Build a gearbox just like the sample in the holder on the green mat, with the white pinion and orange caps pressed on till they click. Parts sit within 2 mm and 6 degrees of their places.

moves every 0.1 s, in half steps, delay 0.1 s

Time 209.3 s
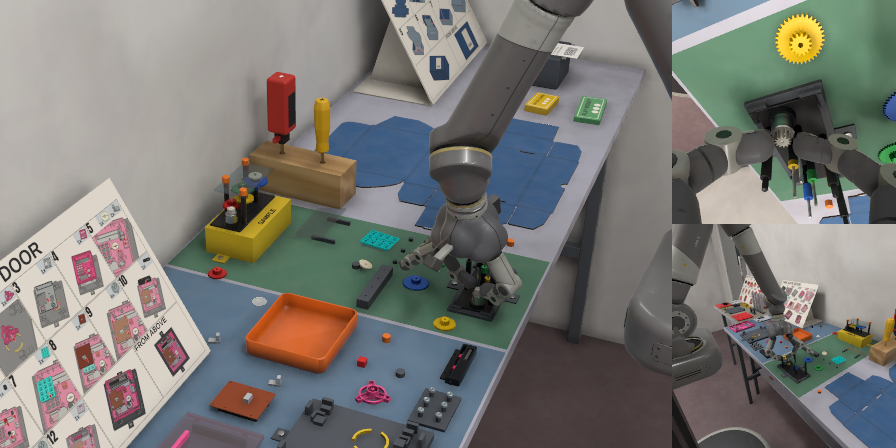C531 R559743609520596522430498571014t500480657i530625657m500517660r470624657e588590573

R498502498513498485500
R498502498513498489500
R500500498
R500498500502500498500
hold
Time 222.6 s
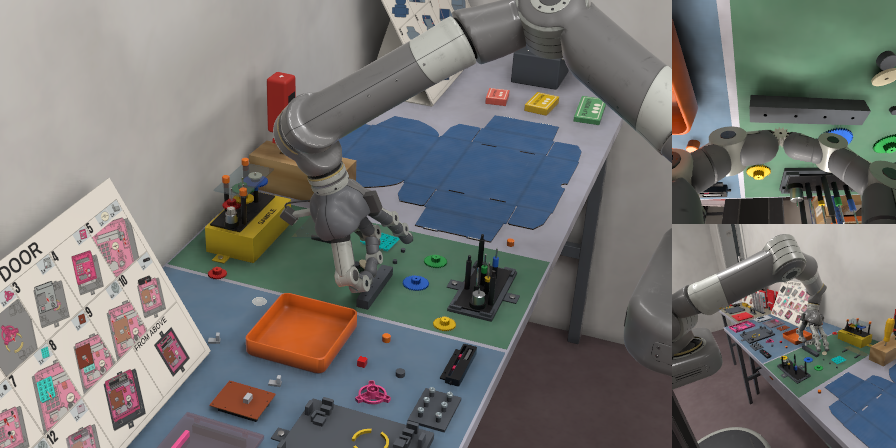C531 R518742616531595501526491596003t500483657i530610668m500510660r470609669e585636633

R504498496508444543500t500503499i500498501m500496498r500499501e584486544
R504498498504440547500i500496502r500496502
R506500501498440546500i500494504m500495498r500494504
R506502501492440545500t500504498i500492504r500492504e631558568
R504502500486440545500i500492504r500492504
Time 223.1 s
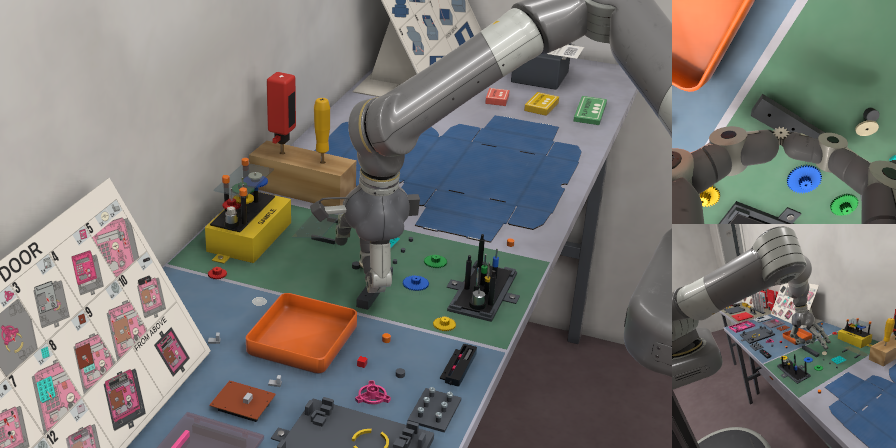C531 R518742616492599509479489597003t500484657i530605671m500510660r470605671e605636644

R504500504482442545500i500493503m500494497r500493504
R501500506480446540500i500495503r500495503e625634539
R501502506479450534500
R499504506475452530500
R499504506473452528500i500498501r500498501e559634495
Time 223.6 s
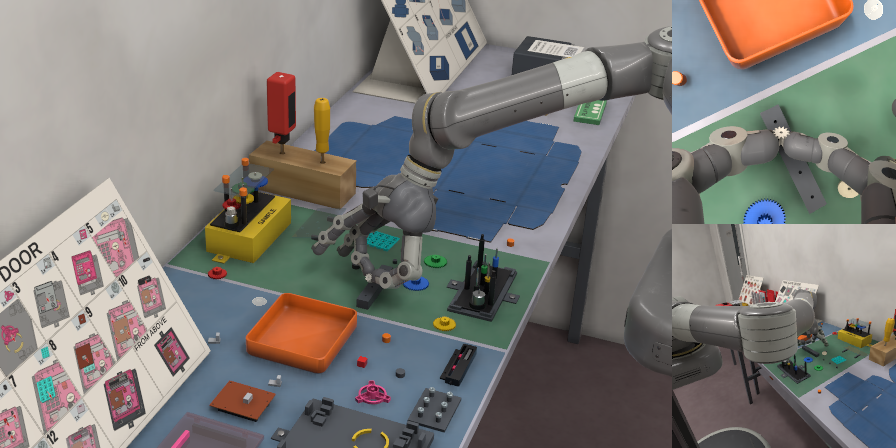C531 R517742616458587475433489573003t500484657i530596676m500510660r470597676e642673657

R499504506472452526500
R498504504470452523500
R496506504468452519500
R496514502475462514500
R496524502483476509500
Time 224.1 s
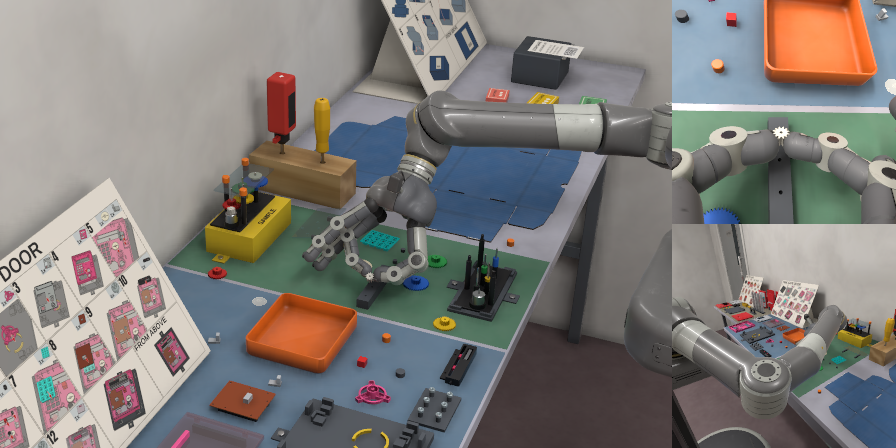C531 R517742617461568438411489544003t500484657i530595676m500510660r470595676e644697654

R498518500492488503500
hold
Rt500503499i500501499m500496498r500501499
R500500500500500498500t500502499i500506497m500497499r500506497
Ri500510495r500510495
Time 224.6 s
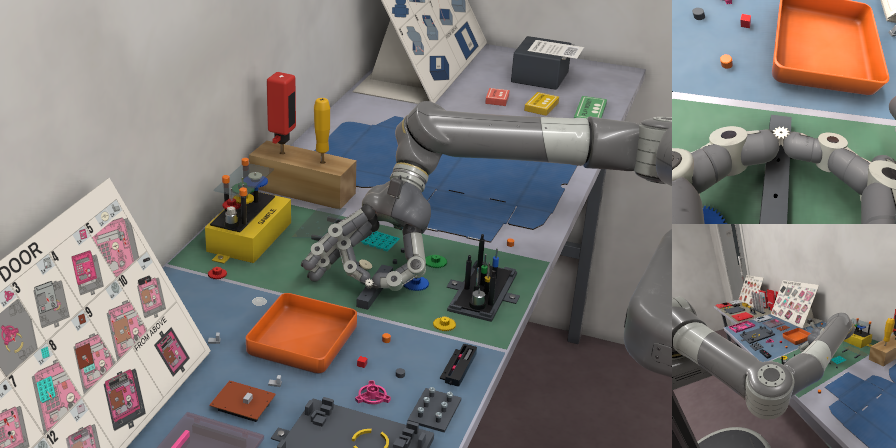C531 R517745617464563431408488537003t500484658i530595676m500510660r470595676e639703652

Ri500511494r500511494
Ri500509495r500508495
R502506500
R502512500i500504498r500504498
R502512500
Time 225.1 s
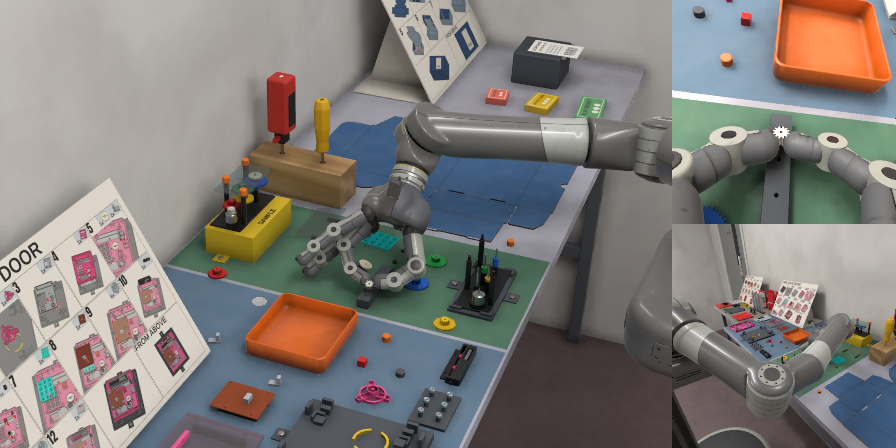C531 R517746617465564431408489537003t500484658i530608669m500510661r470607669e639702652

R500508500
R500506500
hold
Rt500503499i500499501m500495497
Ri500497501r500498501
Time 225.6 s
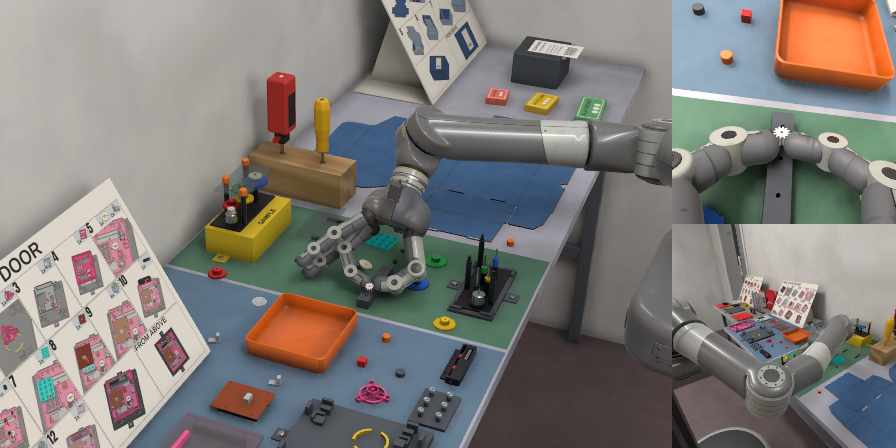C531 R517747617465563431408489537003t500484657i530610669m500510661r470610669e639703652

Ri500497502
Rt500501500i500499500m500498499r500499500
Rt500499500i500503499m500501500r500502499
Rt500498500m500502500r500502499
Rt500496500m500504500
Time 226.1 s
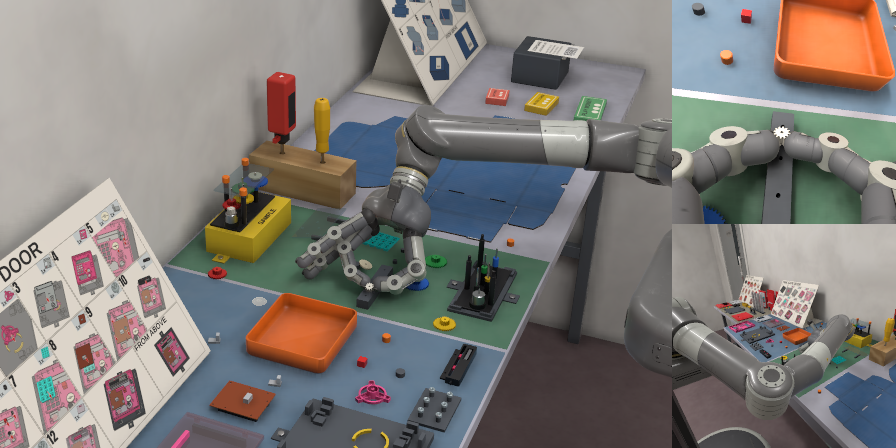C531 R517747617465563431408489537003t500484657i530610669m500511661r470609669e639703652

Rt500495501m500505500
Rt500492502i500505496m500507500r500506496
Rt500492502r500510492
Rt500492502i500505496r500511491
Rt500492503i500513489r500509493
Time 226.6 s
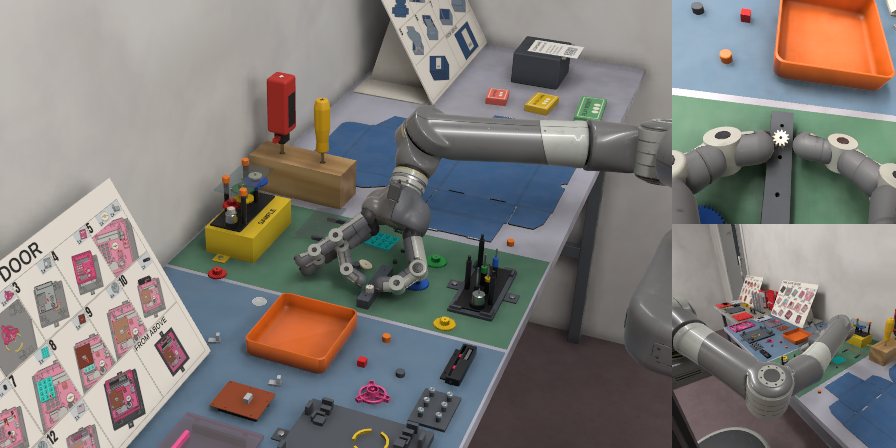C531 R517747617465564431408489537017t500478657i530612668m500518661r470618663e639703652

Rt500496502m500500499r500506495
R500500500t500503500
Rt500505500i500508492r500501499
Ri500505496r500501499
Rt500503500i500503497
